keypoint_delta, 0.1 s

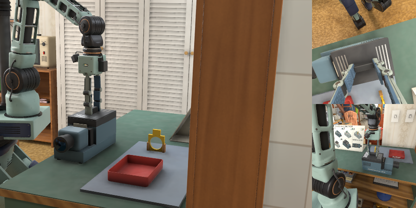R -214 286 1273, 1 100 0, 32 -1 95, 49. Camera 436, 1 21 98, 100 -3 0

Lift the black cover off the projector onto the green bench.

R499498499504501509498501492
